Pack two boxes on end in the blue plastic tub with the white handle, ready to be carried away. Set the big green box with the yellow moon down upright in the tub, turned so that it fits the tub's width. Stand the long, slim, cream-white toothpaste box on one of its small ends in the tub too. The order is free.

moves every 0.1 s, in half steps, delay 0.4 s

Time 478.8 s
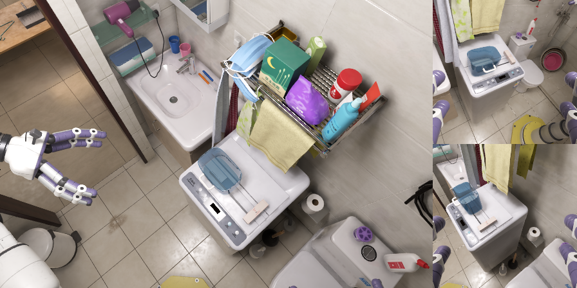C565 R584714230495559581600497508202t529383735i529616735m471616735r471384735e649747106 L395714327583556498512478403202t529617735i529383734m471383734r471617734e272764289

hold
R500496500 L500496500
R500484500e506494521 L500484500e515498516
R500470500e511484534 L500470500e522492524
R501460502e510472537 L501460502e526478526
R500450500e507464540 L499450498e531470529
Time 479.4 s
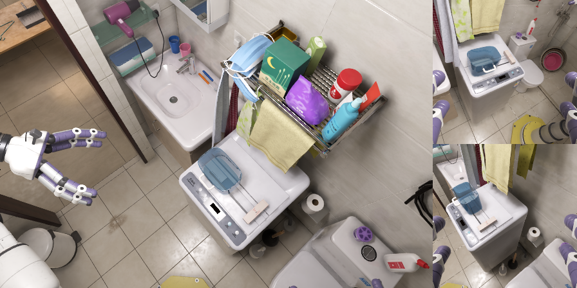C565 R584714230495559581600497508202t529383735i529616735m471616735r471384735e649748106 L395714327583556498512478403202t529617735i529383734m471383734r471617734e272764289

R500452500e506464536 L502452499e530470527
R501460502e505466528 L503460501e523470521
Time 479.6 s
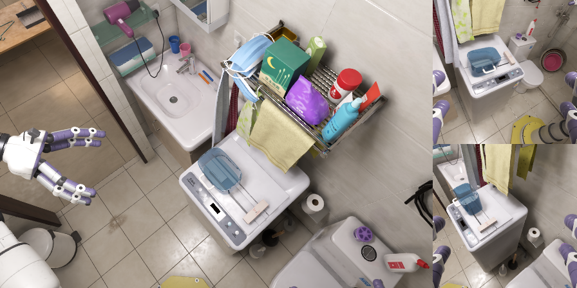C565 R584711229495559581600497508202t529383735i529616735m471616735r471384735e650747107 L395711327583555498512479403202t529617735i529383734m471383734r471617734e273764290

R499462503e505466524 L503462501e517470517
R498458501e503462525 L499458498e517468515
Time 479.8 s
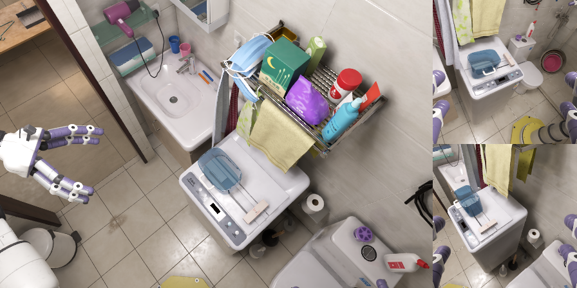C565 R584706229495559581600497508202t529383735i529616735m471616735r471384735e651744111 L395706327583555499513479403202t529617735i529383734m471383734r471617734e276762293

R500458500e504464520 L499458498e516466513
R500462500e503466518 L500462500e513468512
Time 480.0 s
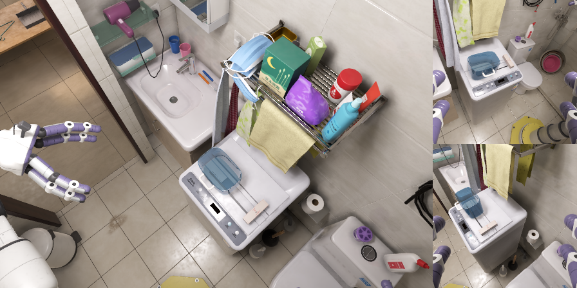C565 R584701230495559581600497508202t529383735i529616735m471616735r471384735e651741115 L395701327583556499513479403202t529617735i529383734m471383734r471617734e278759296

R500460500e502466523 L503460501e516468513
R500464500e503470518 L502466499e513472512
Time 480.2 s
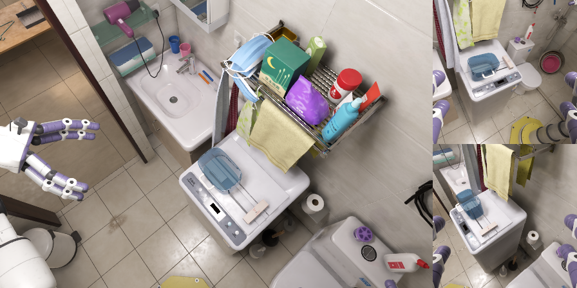C565 R584697230495559581600498508202t529383735i529616735m471616735r471384735e652737117 L395696327583556498512479403202t529617735i529383734m471383734r471617734e280756297

R501466502e502470523 L500464500e516472513
R498468501e504472522 L500466500e516474513
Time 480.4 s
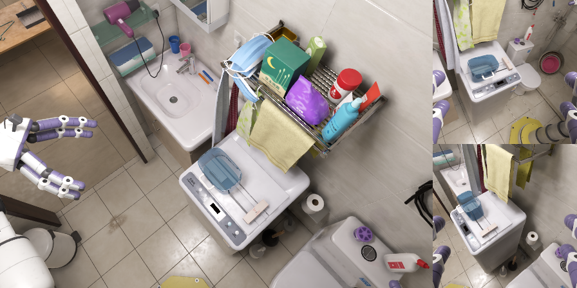C565 R584692230495559581600497508202t529383735i529616735m471616735r471384735e652733119 L395692327583556498512478403202t529617735i529383734m471383734r471617734e282752299

R500476500e504476516 L500476500e510480509
Re503490512 Le509494507
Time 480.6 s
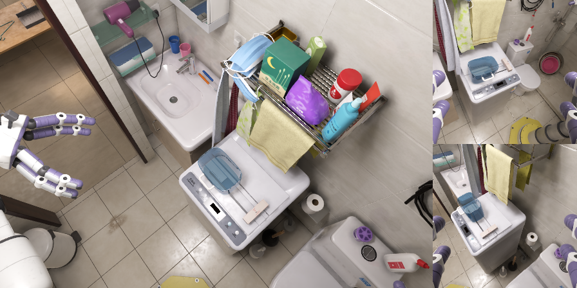C565 R584688229495559581600497508202t529383735i529616735m471616735r471384735e652730121 L395688327583556498512479403202t529617735i529383734m471383734r471617734e283749300

L500500500
hold
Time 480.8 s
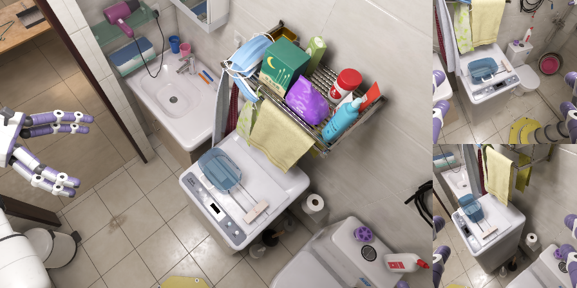C565 R584684230495559581600497508202t529383735i529616735m471616735r471384735e652727123 L395684327583556498512479403202t529617735i529383734m471383734r471617734e285746301

hold
hold
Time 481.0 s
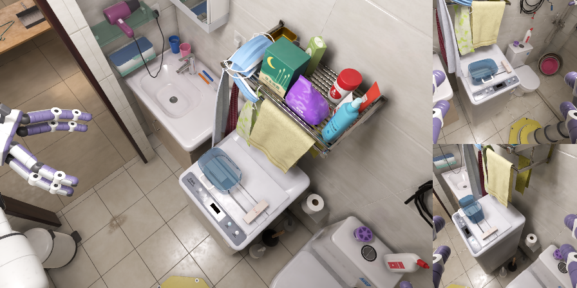C565 R584682230495559581600497508202t529383735i529616735m471616735r471384735e653724125 L395682327583556498513479403202t529617735i529383734m471383734r471617734e286743302

L509496501t500493500i500507500m500507500r500493500
L522492506502498499500t500488500i500512500m500512500r500488500
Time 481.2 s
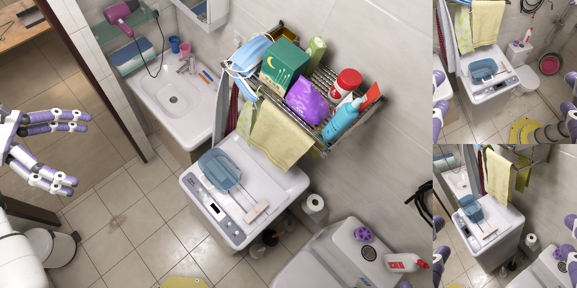C565 R584683230495559581600497508202t529383735i529616735m471616735r471384735e653724125 L395682327583556498513479403202t529617735i529383734m471383734r471617734e286744302

L539488512502494499500t500489500i500512500m500512500r500488500
L554482517502492499500t500492500i500511500m500511500r500489500
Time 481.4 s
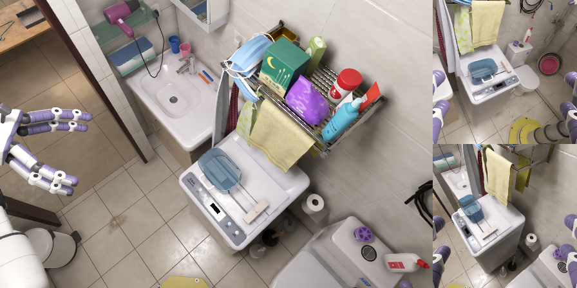C565 R584682230495559581600497508202t529383735i529616735m471616735r471384735e653724126 L395682327583556498512478403202t529617735i529383734m471383734r471617734e287744303

L573476521504490500500t500494500i500511500m500511500r500489500
L586472526506488500500t500495500i500511500m500511500r500489500
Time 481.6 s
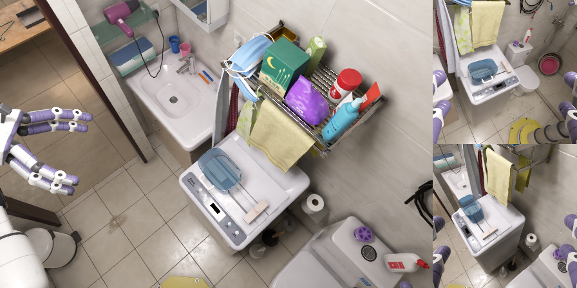C565 R584682230495559581600497508202t529383735i529616735m471616735r471384735e653724126 L396682327583556498512479403198t529612735i529388735m471388735r471612735e287743303

L591470529506488498500t500494500i500510500m500510500r500490500
L593468528507486495500t500493500i500504500m500504500r500496500
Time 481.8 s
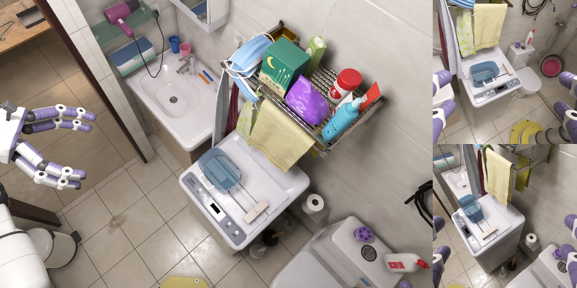C565 R584682230495559580600497508202t529383735i529616735m471616735r471384735e653724126 L401680329583556501515479403182t529604735i529396735m471396735r471604735e290742305

L593468530507486495500t500492500i500504500m500504500r500496500
L596468531509486494500t500502500
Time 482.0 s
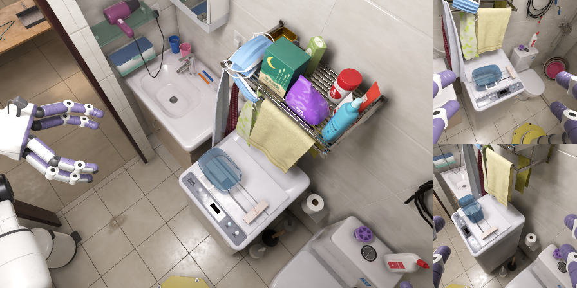C565 R584682230496559580600497508202t529383735i529616735m471616735r471384735e653724126 L409678332582557504518481404171t529600735i529404735m471404735r471596735e296739309

L596468531509486494500t500496501i500515501m500515501r500486501
L593468530509484494500t500496500i500501500m500501500r500499500
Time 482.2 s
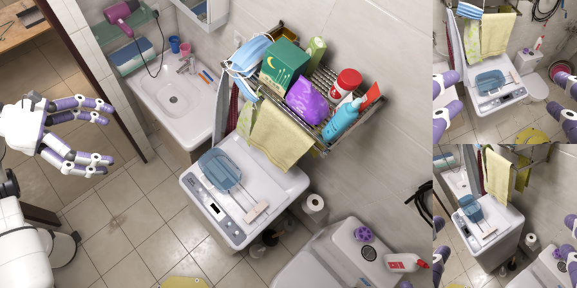C565 R584682230496559580600497508202t529383735i529616735m471616735r471384735e653724126 L419674335582557508522482404161t529596735i529410735m471410735r471590735e303735313

L593468530507484495500i500503500m500503500r500497500
L593470528509486494500t500498499i500493499m500493499r500506499
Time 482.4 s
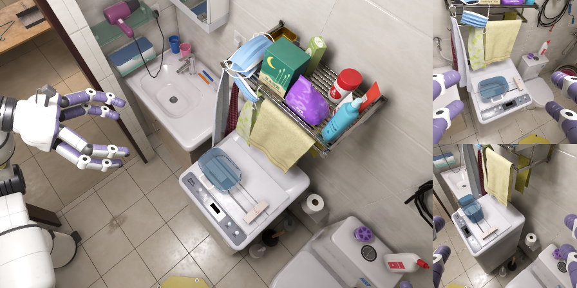C565 R584682230496559580600497508202t529383735i529616735m471616735r471384735e653724126 L429671339582556513526484405155t529591735i529411735m471411735r471589735e310731316

L593470530509486494500
L592470531509486496500
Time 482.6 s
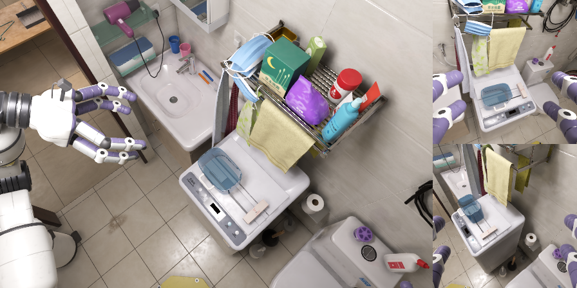C565 R584682230496559580600497508202t529383735i529616735m471616735r471384735e653724126 L440667343581556518531486406147t529591736i529418735m471418735r471582735e318727319

L593468530509484494500
L593468530509484494500
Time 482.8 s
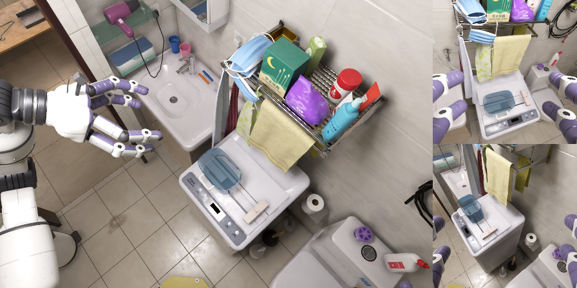C565 R584682230496559580600497508202t529383735i529616735m471616735r471384735e653724126 L450664346580555523535487407146t529588735i529416735m471416735r471584735e325722321

L594470532509486494500
L594468532509486494500
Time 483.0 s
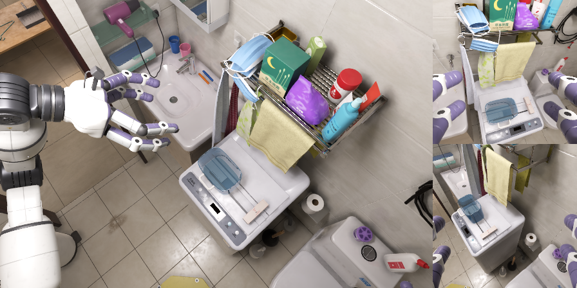C565 R584682230496559580600497508202t529383735i529616735m471616735r471384735e653724126 L460661350579555527539489409149t529587735i529413735m471413735r471587735e333718322

L593470530509486496500
L595468529509484496500
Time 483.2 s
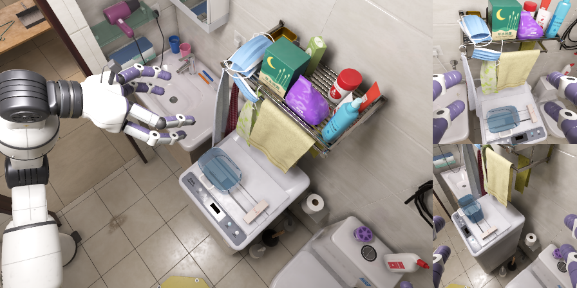C565 R584682230496559580600497508202t529383735i529616735m471616735r471384735e653724126 L470657354578554532544491411150t529587735i529412734m471412734r471587734e341713323

L596468531509484494500
L594470532509484494500
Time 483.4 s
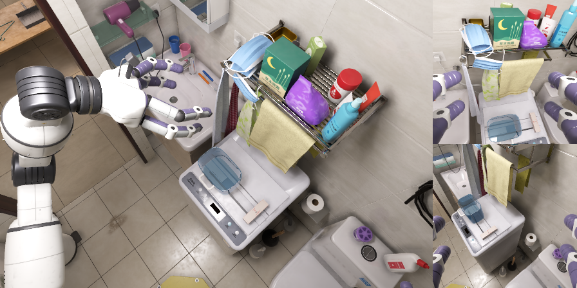C565 R584682230496559580600497508202t529383735i529616735m471616735r471384735e653724126 L480654357576553537548492412150t529587735i529412734m471412734r471587734e349709323

L594468532510486494500
L593470530510486494500
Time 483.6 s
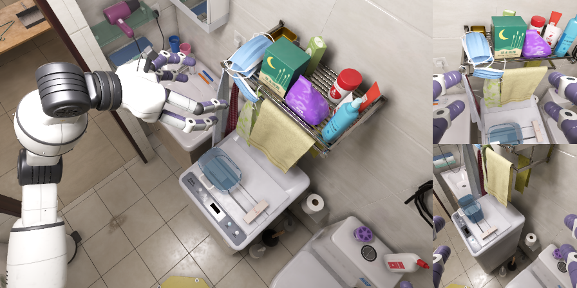C565 R584682230496559580600497508202t529383735i529616735m471616735r471384735e653724126 L490651361574553541551494414150t529587735i529412734m471412734r471587734e357704322

L593470530510486494500
L589470529509486496500
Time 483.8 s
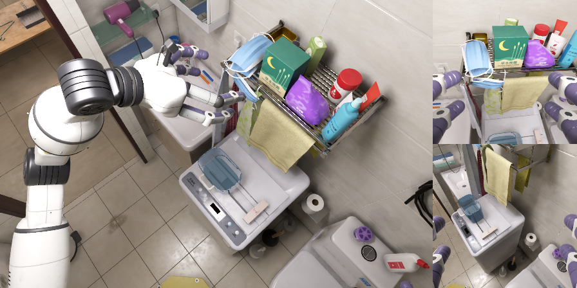C565 R584682230496559580600497507202t529383735i529616735m471616735r471384735e653724126 L501647365572552546556495417150t529588735i529412734m471412734r471587734e366699321

L574474524509486496500
L561478519509488494500
